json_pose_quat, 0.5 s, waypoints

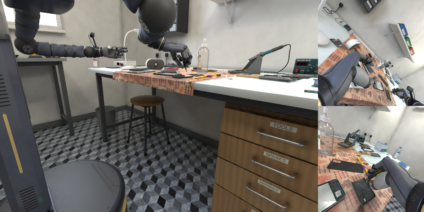R 546 -213 822, 48 -11 -87, 55 -74 39, 5, tips 15 35 125, 24 54 126, 6 57 125, -10 40 64, -21 40 58. L 471 230 904, 29 -96 0, -96 -29 0, 35, tips 15 -22 124, 24 -72 125, 6 -72 125, -10 -40 66, -22 -39 59. Base. Camera -69 -724 856, 63 72 -29, 75 -66 0
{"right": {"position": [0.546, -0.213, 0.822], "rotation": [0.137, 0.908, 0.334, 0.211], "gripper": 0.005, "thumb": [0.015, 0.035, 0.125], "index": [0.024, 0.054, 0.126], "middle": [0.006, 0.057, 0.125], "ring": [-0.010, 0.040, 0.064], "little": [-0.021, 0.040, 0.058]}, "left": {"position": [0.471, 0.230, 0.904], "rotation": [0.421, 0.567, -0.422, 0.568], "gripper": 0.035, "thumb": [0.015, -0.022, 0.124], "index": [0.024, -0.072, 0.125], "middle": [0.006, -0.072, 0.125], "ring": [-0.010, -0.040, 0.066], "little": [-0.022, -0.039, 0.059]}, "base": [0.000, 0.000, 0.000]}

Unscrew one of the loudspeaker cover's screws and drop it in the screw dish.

{"right": {"position": [0.562, -0.213, 0.819], "rotation": [0.086, 0.928, 0.355, 0.076], "gripper": 0.000, "thumb": [0.016, 0.038, 0.124], "index": [0.024, 0.052, 0.125], "middle": [0.006, 0.055, 0.125]}, "left": {"thumb": [0.016, -0.022, 0.124], "index": [0.024, -0.071, 0.125], "little": [-0.021, -0.039, 0.059]}}
